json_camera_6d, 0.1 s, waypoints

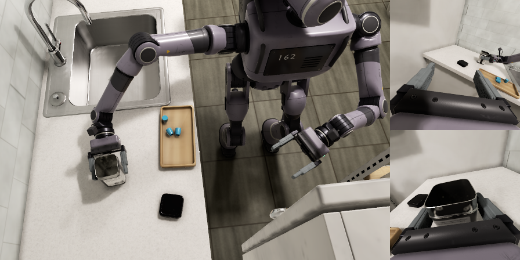R -286 146 1038, 22 94 -26, -98 21 -6, 94. L 277 95 942, -85 51 -10, -51 -79 32, 94. Camera 1063, -2 -43 -90
{"right": {"position": [-0.286, 0.146, 1.038], "rotation": [0.002, -0.270, -0.963, -0.976, 0.207, -0.061], "gripper": 0.094}, "left": {"position": [0.277, 0.095, 0.942], "rotation": [-0.088, -0.327, -0.941, -0.514, -0.794, 0.324], "gripper": 0.094}}

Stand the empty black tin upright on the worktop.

{"right": {"position": [-0.287, 0.141, 1.037], "rotation": [0.010, -0.272, -0.962, -0.977, 0.204, -0.068], "gripper": 0.094}, "left": {"position": [0.277, 0.095, 0.942], "rotation": [-0.093, -0.323, -0.942, -0.515, -0.794, 0.323], "gripper": 0.094}}
